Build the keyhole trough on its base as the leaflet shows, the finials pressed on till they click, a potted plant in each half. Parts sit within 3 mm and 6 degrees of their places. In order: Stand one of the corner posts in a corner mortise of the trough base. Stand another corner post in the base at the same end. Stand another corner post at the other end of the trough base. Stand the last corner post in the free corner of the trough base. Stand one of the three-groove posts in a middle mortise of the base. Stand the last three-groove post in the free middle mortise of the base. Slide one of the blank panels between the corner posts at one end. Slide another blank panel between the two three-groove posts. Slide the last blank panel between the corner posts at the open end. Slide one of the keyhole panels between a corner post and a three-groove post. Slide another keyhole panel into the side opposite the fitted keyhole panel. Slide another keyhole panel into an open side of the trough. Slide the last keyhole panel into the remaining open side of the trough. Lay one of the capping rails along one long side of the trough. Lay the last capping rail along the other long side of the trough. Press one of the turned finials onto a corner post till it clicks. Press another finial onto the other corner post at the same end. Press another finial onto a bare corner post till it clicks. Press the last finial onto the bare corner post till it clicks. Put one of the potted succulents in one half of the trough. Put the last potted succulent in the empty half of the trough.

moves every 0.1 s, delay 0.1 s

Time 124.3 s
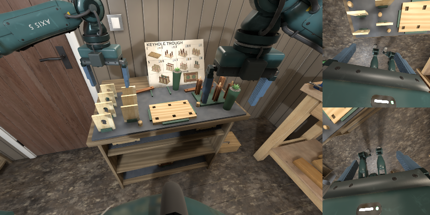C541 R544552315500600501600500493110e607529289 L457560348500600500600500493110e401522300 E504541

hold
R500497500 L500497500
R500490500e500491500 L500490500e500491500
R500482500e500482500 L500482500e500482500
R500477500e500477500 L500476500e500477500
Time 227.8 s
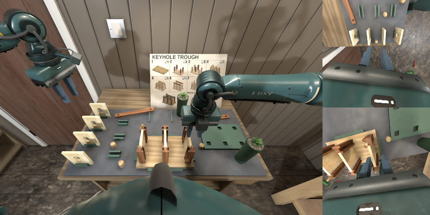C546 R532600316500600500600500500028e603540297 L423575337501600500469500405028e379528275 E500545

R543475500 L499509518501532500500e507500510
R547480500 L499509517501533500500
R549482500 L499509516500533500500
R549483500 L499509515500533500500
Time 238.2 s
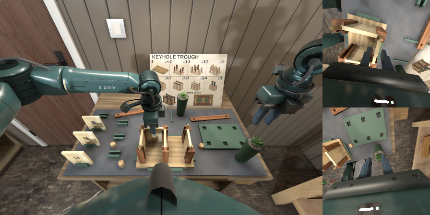C546 R582584316500600500600500500028e631536260 L493606326502600501499499600028e420539308 E500545

L459478499
L452491498
L448501498499500500500
L447505498
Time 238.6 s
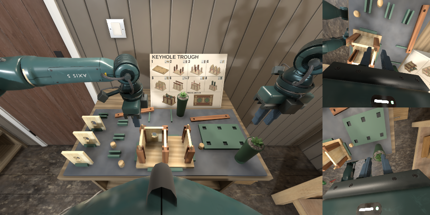C546 R582584316500600500600500500028e631536260 L477596326502600501499499600028e405534301 E500545

L447507498
L448506498
L449506498e470499468
Re500496499 L448506498
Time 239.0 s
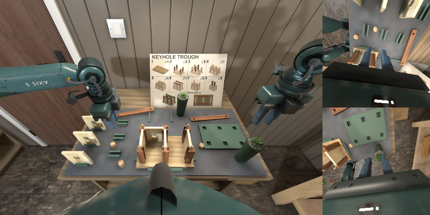C546 R582584316500600500600500500028e631536260 L454598325502600501499499600028e388536288 E500545

L449506498
L450506498
L455509498
L464512499
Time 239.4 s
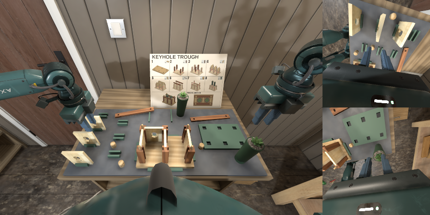C546 R582584316500600500600500500028e631535260 L432601325502600501499499600028e376537273 E500545

L479515499499500501500
L491516500
L498511500
hold
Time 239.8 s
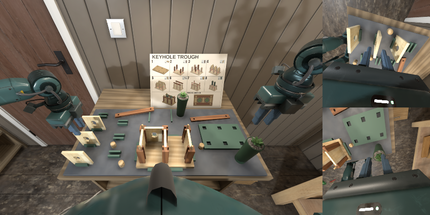C546 R582584316500600500600500500028e631535260 L421607324501600500499500600028e373539267 E500545

L500500500
hold
hold
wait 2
L501510501
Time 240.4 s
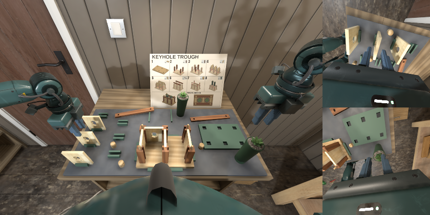C546 R582584316500600500600500500028e631535260 L421608324501600500499500600028e373539268 E500545

L501520502501500500500
L500521501
L499516500
L500509500
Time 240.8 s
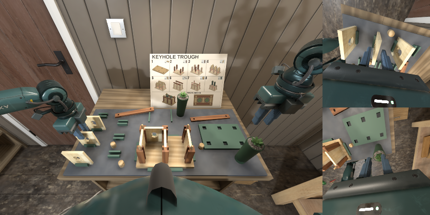C546 R582584316500600500600500500028e631535260 L422615325501600500499500600028e374541269 E500545

hold
hold
L500500500500500500472
hold
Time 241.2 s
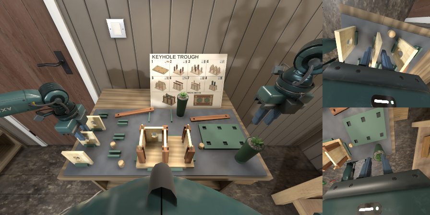C546 R582584316500600500600500500028e631535260 L422617325501600501499499600028e374542269 E500545

hold
hold
hold
hold
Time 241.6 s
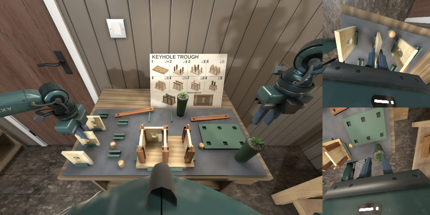C546 R582584316500600500600500500028e631535260 L422617325501600501499499600008e374542269 E500545

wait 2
L500489500
L501476500
L507464498
L516459495
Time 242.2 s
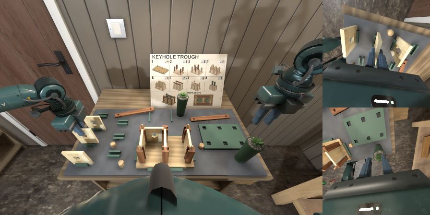C546 R582584316500600500600500500028e631535260 L422610325501600501499499600008e374540268 E500545

L529463492e505487510
L540471489e510487518
L547478487e514489524
L549481486e517492527
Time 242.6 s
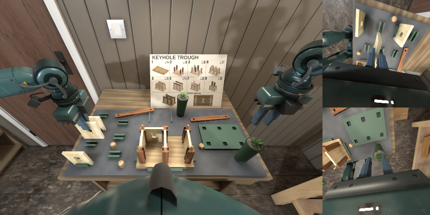C546 R582584316500600500600500500028e631535260 L436595321501600501499499600008e376536272 E500545

L550481486e522490530
L550482486e526487531
L550482486
L550482486
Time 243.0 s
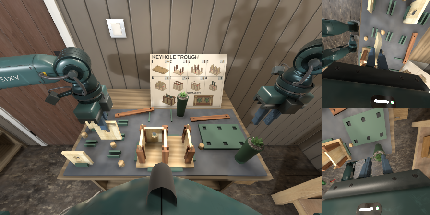C546 R582584316500600500600500500028e631535260 L457587315501600501499499600008e385531285 E500545

L550481486
L549482487
L548482487
L545484488e540484519
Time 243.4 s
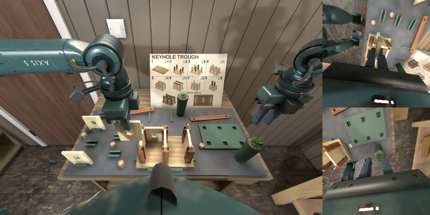C546 R582584316500600500600500500028e631535260 L479579308501600500500500600008e401525298 E500545

L537491490
L528499492
L516509496
L506515499
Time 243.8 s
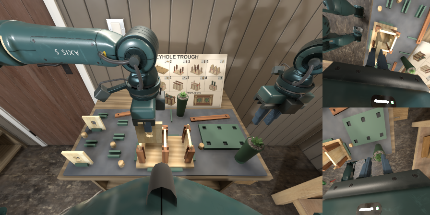C546 R582584316500600500600500500028e631535260 L493576304501600500500500600008e416520305 E500545

L501511500
L500505500
hold
hold
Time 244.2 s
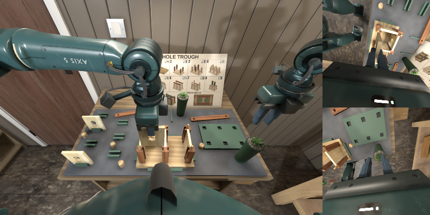C546 R582583316500600500600500500028e631535260 L494580304501600500500500600008e418523306 E500545

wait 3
L499503500
L499507500
L499511500
L500513500
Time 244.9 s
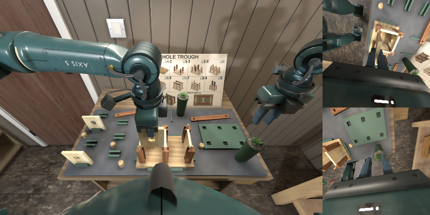C546 R582583316500600500600500500028e631535260 L494583304501600500500500600008e418523306 E500545

L500512500
L500510499
L500508499
L500507500
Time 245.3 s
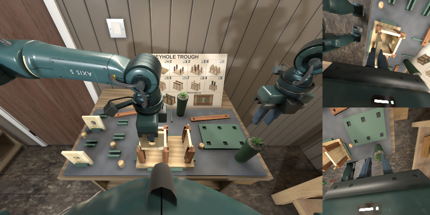C546 R582583316500600500600500500028e631535260 L494587304501600500499500600008e418526306 E500545

L500504500
hold
hold
L500509500
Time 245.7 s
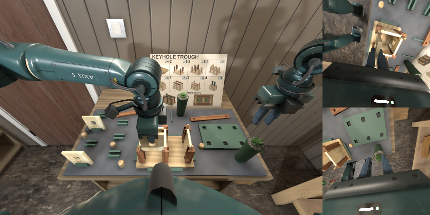C546 R582583316500600500600500500028e631535260 L494589304501600500499500600008e418527307 E500545

L500519500
L500528500
L500533500501500500500
L501535500
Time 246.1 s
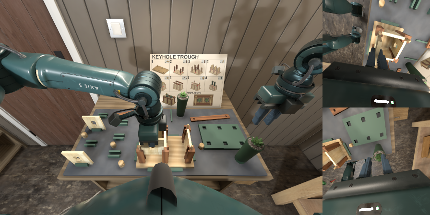C546 R582583316500600500600500500028e631535260 L494598304501600500500500600008e418531307 E500545

L500532499e505513502
L500524500e503511502
L500516500e502509501
L500510500
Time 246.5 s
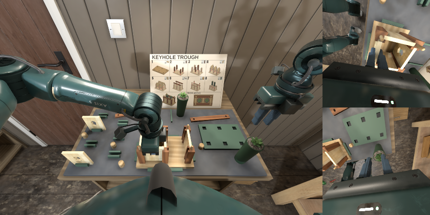C546 R582584316500600500600500500028e631535260 L494611304501600501499499600008e420538308 E500545

L500505500500500500520
hold
hold
hold
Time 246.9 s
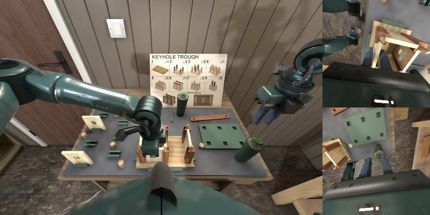C546 R582584316500600500600500500028e631535260 L494612304501600501499499600026e420539308 E500545

hold
hold
L498485500
L495469500
L484462500
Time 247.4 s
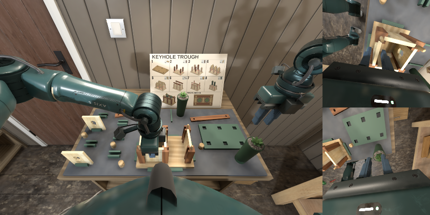C546 R582584316500600500600500500028e631535260 L493608304501600501499499600028e420538308 E500545

L471465500
L460478500
L452491499
L448500499499500500500
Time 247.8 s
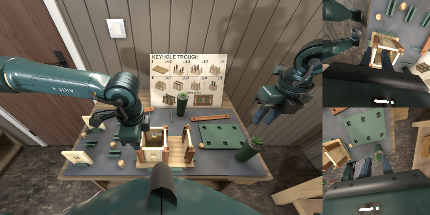C546 R582584316500600500600500500028e631535260 L480596304501600501499499600028e407531302 E500545

L447505499e454502463
L448507499
L448506499
L448506499
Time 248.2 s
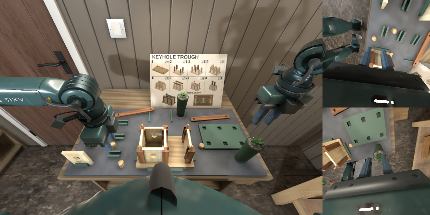C546 R582584316500600500600500500028e631535260 L457598304502600501500499600028e386532286 E500545

L448506499
L448506499
L450506499
L456509499
